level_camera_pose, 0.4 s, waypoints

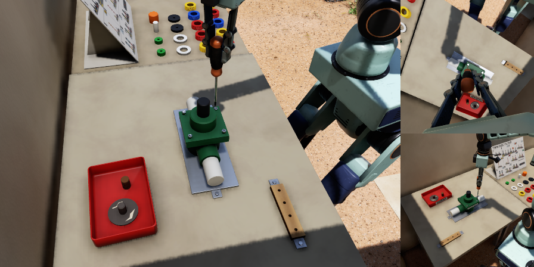R 44 444 664, 0 100 0, 83 0 -56, 30. Base. Camera 717, 0 74 67, 100 -1 0
R511611416500600500583500444030 B500500500

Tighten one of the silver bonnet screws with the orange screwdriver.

R511611416500600501588500452000
